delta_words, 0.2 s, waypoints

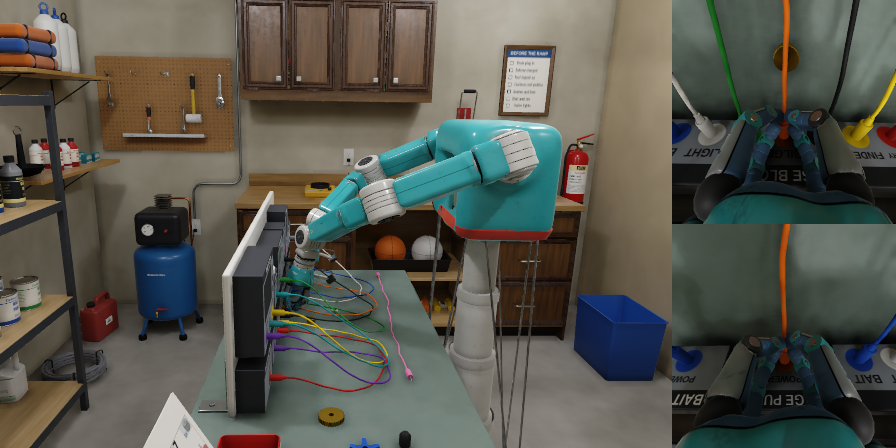R -118 579 1588, -32 95 1, -67 -22 -71, 5, tips 0 -4 120, 6 0 122, 0 14 124, -13 0 124. L -115 577 1344, -23 97 0, 72 17 -67, 9, tips 0 9 122, 8 0 122, 0 -14 124, -15 0 124. Base. Camera 626, 0 24 97, 100 -2 0

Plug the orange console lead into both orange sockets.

R down 1 near 1 tipleft 1 close 5t500512492i477500483m500473482r527500481 L away 1 tipleft 1 close 9t500484490i476500483m500527482r528500482 B500500500
